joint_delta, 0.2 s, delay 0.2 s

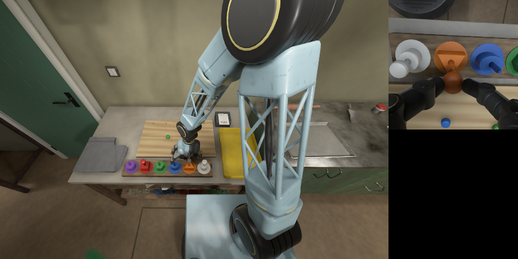R joints -21 22 13 139 -9 19 -48, 411 233 172, 0 4 -100, 1 100 4, 22, tips 0 -24 175, 30 95 176, 0 21 177, -30 95 176. Torso joints 629. Base. Camera 15 203 924, 62 0 -78, 0 -100 0

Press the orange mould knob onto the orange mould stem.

R498504498501499498502485t500520492i500500500m500470487r500500500 B500500500
